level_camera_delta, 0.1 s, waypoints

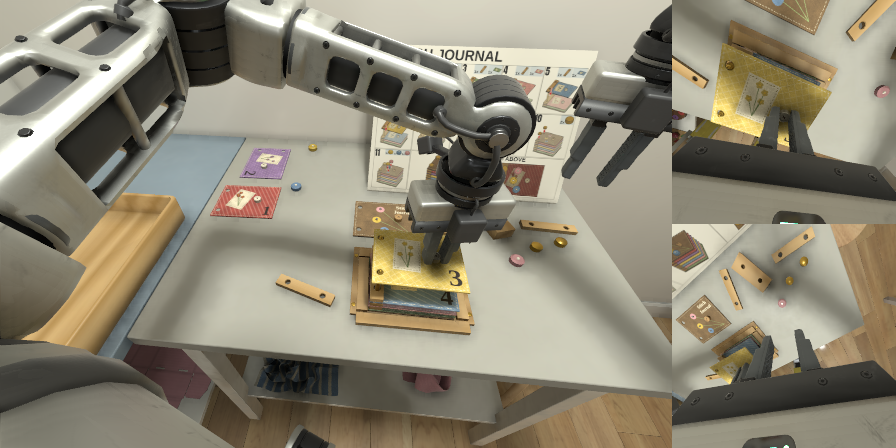R 331 227 316, 0 100 0, 90 0 -43, 30. L 147 337 265, 0 100 0, 100 0 5, 14. Base. Head 25 46. Camera 438, 0 72 70, 100 0 0

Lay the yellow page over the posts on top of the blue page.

R500500500500500500500 L500504500500499499486 B500500500 E496499
